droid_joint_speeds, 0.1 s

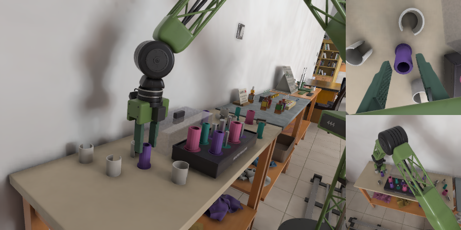R joints -7 52 93 0 35 52, 929 104 55, 0 0 -100, -72 -70 0, 45. Torso joints 654. Base. Camera 979 675 332, -19 -94 -29, -98 16 11

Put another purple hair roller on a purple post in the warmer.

[0.00, 0.05, -0.01, 0.00, -0.03, -0.01, 0.57, 0.000, 0.000, 0.000, 0.00]
